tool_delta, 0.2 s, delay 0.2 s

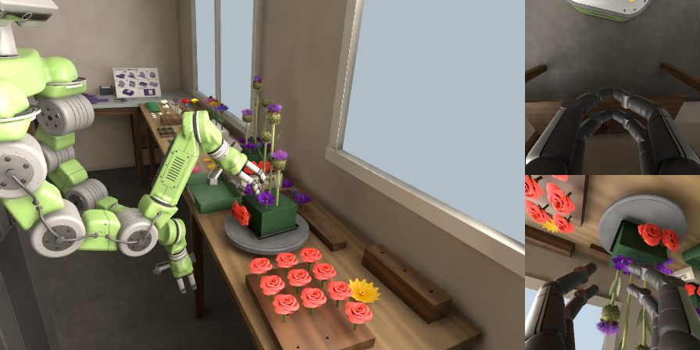R -12 425 905, 57 76 32, -69 22 69, 44, tips 19 -30 147, 18 30 146, -18 29 147, -18 -30 146. L -223 838 924, 15 98 13, -38 -6 92, 0, tips 18 7 146, 18 -6 146, -18 -6 146, -18 6 146. Base. Camera 1530, 2 40 92, 100 -4 0

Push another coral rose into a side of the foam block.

R534386469476497561500i500500500m500500500r500500500 L500500500500500500500t500498499i500503499m500504498r500496498 B500500500
